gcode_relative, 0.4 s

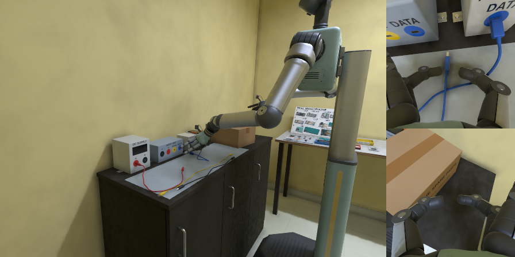R 493 -302 1062, 75 25 -61, 46 -86 21, 21, tips 0 -20 129, 23 102 129, 0 18 131, -23 103 129. L 610 287 889, 61 4 -79, -14 -98 -16, 25, tips 0 22 129, 23 -101 130, 0 -20 130, -23 -101 130. Base. Camera -95 1273 1270, 58 -79 -20, -81 -59 1

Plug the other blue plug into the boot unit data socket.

T1 G91 G1 X-0.1 Y0.3 Z0.1 A0.0 B0.0 C0.0 S21.6
T2 G91 G1 X0.8 Y4.8 Z0.4 A0.0 B0.0 C-0.3 S24.7
